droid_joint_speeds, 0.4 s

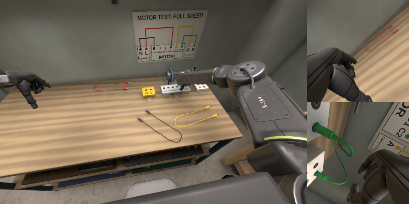R joints 91 29 -128 64 -154 73 -138, 683 -399 127, 2 -95 -32, 100 3 -1, 13, tips 14 21 90, 14 58 91, 5 37 62, -8 34 55, -18 33 50. L joints 143 83 -126 123 80 -72 42, 458 337 286, 0 0 -100, -100 0 0, 68, tips 13 10 103, 14 -89 104, 4 -51 91, -10 -53 96, -22 -63 92. Torso joints 705. Base. Head -9 50. Camera 130 -11 571, 63 -10 -77, -15 -99 0

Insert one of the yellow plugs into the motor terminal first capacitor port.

[0.00, 0.00, 0.00, 0.00, 0.00, 0.00, 0.00, 0.83, 0.000, 0.000, 0.000, 0.000, 0.000, 0.000, 0.000, 0.000, 0.000, 0.000, 0.000, 0.000, 0.000, 0.000, 0.000, 0.00, 0.00, 0.00, 0.00, 0.00, 0.00, 0.00, 0.25, 0.000, 0.000, 0.000, 0.000, 0.000, 0.000, 0.001, 0.008, -0.028, 0.001, 0.013, -0.055, 0.002, 0.029, -0.075, 0.000, 0.000, 0.000, 0.000, 0.00, 0.00]
